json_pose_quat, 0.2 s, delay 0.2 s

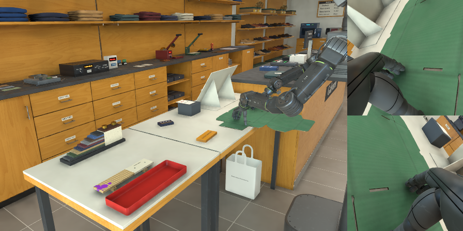R 515 -192 812, 4 2 -100, 77 64 5, 81, tips 13 -15 101, 18 89 104, 4 85 105, -11 90 102, -24 88 86. L 525 117 812, 3 -2 -100, -72 70 -4, 81, tips 17 13 102, 18 -89 104, 5 -90 104, -11 -90 102, -24 -88 86. Base. Camera -67 1655 1372, 55 -78 -31, -82 -57 -3
{"right": {"position": [0.515, -0.192, 0.812], "rotation": [0.013, 0.424, 0.906, 0.020], "gripper": 0.081, "thumb": [0.013, -0.015, 0.101], "index": [0.018, 0.089, 0.104], "middle": [0.004, 0.085, 0.105], "ring": [-0.011, 0.090, 0.102], "little": [-0.024, 0.088, 0.086]}, "left": {"position": [0.525, 0.117, 0.812], "rotation": [0.008, -0.389, 0.921, -0.017], "gripper": 0.081, "thumb": [0.017, 0.013, 0.102], "index": [0.018, -0.089, 0.104], "middle": [0.005, -0.090, 0.104], "ring": [-0.011, -0.090, 0.102], "little": [-0.024, -0.088, 0.086]}, "base": [0.000, 0.000, 0.000]}

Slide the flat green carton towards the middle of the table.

{"right": {"position": [0.540, -0.177, 0.804], "rotation": [0.007, 0.423, 0.906, 0.013], "thumb": [0.013, -0.006, 0.105], "middle": [0.004, 0.095, 0.106]}, "left": {"position": [0.551, 0.134, 0.804], "rotation": [0.005, -0.389, 0.921, -0.012], "gripper": 0.076, "thumb": [0.010, 0.008, 0.103], "middle": [0.002, -0.089, 0.106]}, "base": [0.000, 0.000, 0.001]}
